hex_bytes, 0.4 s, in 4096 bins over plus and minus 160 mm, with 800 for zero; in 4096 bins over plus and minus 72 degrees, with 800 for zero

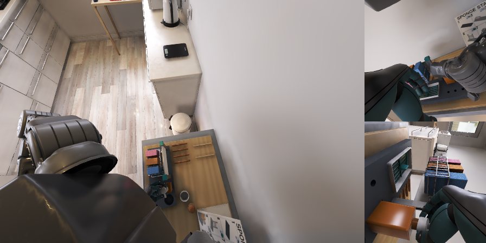R -98 750 -82, 89 45 13, -8 -13 99, 24, tips 15 26 124, 23 65 125, 6 65 125, -10 43 56. L -343 645 -129, 20 98 5, -82 20 -53, 52, tips 15 -13 125, 23 -81 126, 7 -80 125, -10 -40 66. Base. Camera 888, 0 92 39, 100 0 0

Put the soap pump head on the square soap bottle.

8018078198528E27A1E8E800800800800800800800800800800800800800800800800800800748800800800800800800800800800800800800800800800
